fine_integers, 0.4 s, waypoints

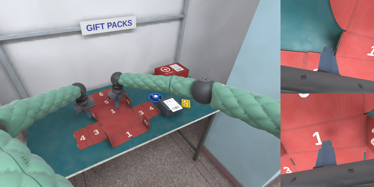R 965 191 40, -4 13 -99, 24 -96 -14, 0. L 922 368 47, 3 -13 -99, 24 -96 14, 0. Base. Camera 148 303 773, 75 -26 -61, -32 -95 1
96522,19051,4029,-29829,-3701,333,0,92238,36837,4716,29802,3693,257,0,0,0,0

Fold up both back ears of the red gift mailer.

96398,20139,1456,-29834,-3703,324,0,92531,35556,1497,29810,3674,295,0,-16,0,-6
